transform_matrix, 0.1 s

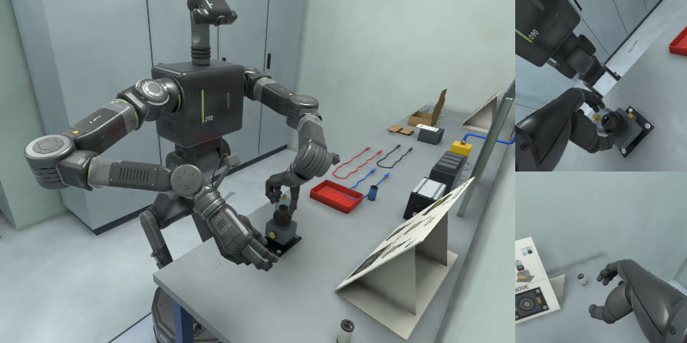R 537 -307 1050, 42 59 -69, 81 -59 -1, 48, tips 15 15 124, 24 78 125, 6 78 125, -10 40 66, -22 39 60. L 415 -69 1001, -1 -1 -100, 97 -26 0, 56, tips 15 -11 124, 24 -82 126, 6 -83 125, -10 -41 66, -21 -39 60. Base. Camera 844 -752 1516, -55 70 -46, 77 64 6
right matrix: 0.410 0.809 0.421 0.537 0.556 -0.588 0.588 -0.307 0.723 -0.007 -0.690 1.050; gripper: 0.048; thumb: 0.015 0.015 0.124; index: 0.024 0.078 0.125; middle: 0.006 0.078 0.125; ring: -0.010 0.040 0.066; little: -0.022 0.039 0.060
left matrix: 0.262 0.965 -0.007 0.415 0.965 -0.262 -0.013 -0.069 -0.014 -0.004 -1.000 1.001; gripper: 0.056; thumb: 0.015 -0.011 0.124; index: 0.024 -0.082 0.126; middle: 0.006 -0.083 0.125; ring: -0.010 -0.041 0.066; little: -0.021 -0.039 0.060
base: 0.000 0.000 0.000

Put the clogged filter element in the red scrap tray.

right matrix: 0.409 0.810 0.421 0.537 0.556 -0.587 0.588 -0.307 0.723 -0.007 -0.690 1.050; thumb: 0.015 0.016 0.124; index: 0.024 0.078 0.126; ring: -0.010 0.041 0.066; little: -0.021 0.039 0.060
left matrix: 0.410 0.912 0.007 0.417 0.912 -0.410 0.008 -0.068 0.010 0.003 -1.000 1.001; middle: 0.007 -0.083 0.126
